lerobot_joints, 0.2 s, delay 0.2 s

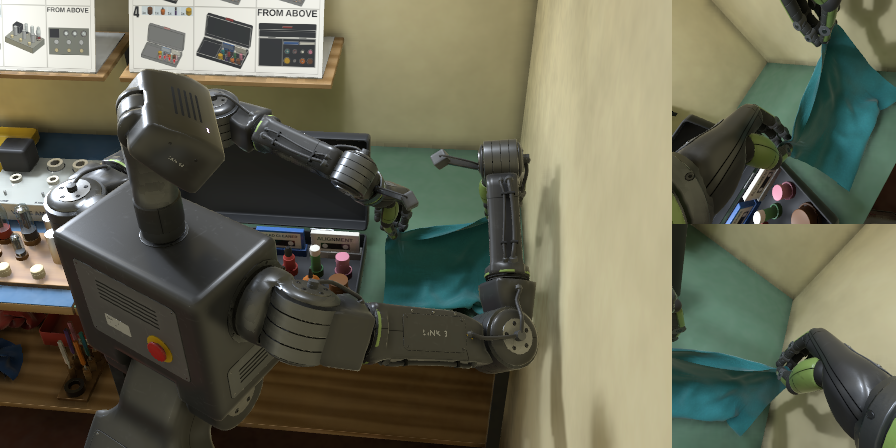R joints 58 40 -33 94 55 -87 12, 576 -250 997, 0 0 -100, 95 32 0, 0, tips 16 46 121, 20 57 125, 4 54 124, -13 52 122, -28 54 109. L joints 93 2 -94 93 55 -86 92, 480 -99 952, -1 1 -100, -100 3 1, 0, tips 17 -44 122, 22 -58 125, 4 -53 124, -12 -53 122, -28 -54 109. Torso joints 401. Base. Camera -543 -721 1953, 62 46 -63, 57 -82 -4
{"right_j1.pos": 57.6, "right_j2.pos": 40.3, "right_j3.pos": -32.5, "right_j4.pos": 93.8, "right_j5.pos": 54.8, "right_j6.pos": -87.2, "right_j7.pos": 11.8, "right_grip.pos": 0, "right_thumb_x.pos": 16.0, "right_thumb_y.pos": 45.5, "right_thumb_z.pos": 120.9, "right_index_x.pos": 20.4, "right_index_y.pos": 57.3, "right_index_z.pos": 125.0, "right_middle_x.pos": 3.7, "right_middle_y.pos": 54.1, "right_middle_z.pos": 123.6, "right_ring_x.pos": -12.7, "right_ring_y.pos": 52.2, "right_ring_z.pos": 122.0, "right_little_x.pos": -27.6, "right_little_y.pos": 54.3, "right_little_z.pos": 109.3, "left_j1.pos": 92.6, "left_j2.pos": 2.3, "left_j3.pos": -94.5, "left_j4.pos": 93.2, "left_j5.pos": 55.4, "left_j6.pos": -86.1, "left_j7.pos": 91.7, "left_grip.pos": 0, "left_thumb_x.pos": 16.7, "left_thumb_y.pos": -44.2, "left_thumb_z.pos": 121.8, "left_index_x.pos": 21.9, "left_index_y.pos": -57.9, "left_index_z.pos": 124.7, "left_middle_x.pos": 3.9, "left_middle_y.pos": -53.4, "left_middle_z.pos": 123.8, "left_ring_x.pos": -12.5, "left_ring_y.pos": -52.5, "left_ring_z.pos": 121.5, "left_little_x.pos": -27.7, "left_little_y.pos": -54.4, "left_little_z.pos": 109.3, "t1.pos": 400.6, "forward.pos": 0.0, "left.pos": 0.0, "turn_left.pos": 0.0}

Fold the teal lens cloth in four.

{"right_j1.pos": 57.7, "right_j2.pos": 40.0, "right_j3.pos": -32.7, "right_j4.pos": 93.0, "right_j5.pos": 54.9, "right_j6.pos": -86.7, "right_j7.pos": 11.0, "right_grip.pos": 0, "right_thumb_x.pos": 17.1, "right_thumb_y.pos": 56.4, "right_thumb_z.pos": 115.9, "right_index_x.pos": 20.2, "right_index_y.pos": 47.1, "right_index_z.pos": 121.2, "right_middle_x.pos": 4.4, "right_middle_y.pos": 52.5, "right_middle_z.pos": 123.0, "right_ring_x.pos": -12.7, "right_ring_y.pos": 52.5, "right_ring_z.pos": 122.0, "right_little_x.pos": -27.5, "right_little_y.pos": 54.3, "right_little_z.pos": 109.3, "left_j1.pos": 92.7, "left_j2.pos": 2.6, "left_j3.pos": -95.0, "left_j4.pos": 92.9, "left_j5.pos": 55.5, "left_j6.pos": -85.3, "left_j7.pos": 91.5, "left_grip.pos": 0, "left_thumb_x.pos": 17.1, "left_thumb_y.pos": -56.8, "left_thumb_z.pos": 116.2, "left_index_x.pos": 20.8, "left_index_y.pos": -47.8, "left_index_z.pos": 120.8, "left_middle_x.pos": 4.1, "left_middle_y.pos": -50.9, "left_middle_z.pos": 122.6, "left_ring_x.pos": -12.5, "left_ring_y.pos": -53.2, "left_ring_z.pos": 121.5, "left_little_x.pos": -27.6, "left_little_y.pos": -55.1, "left_little_z.pos": 109.3, "t1.pos": 401.9, "forward.pos": 0.0, "left.pos": -0.2, "turn_left.pos": 0.0}
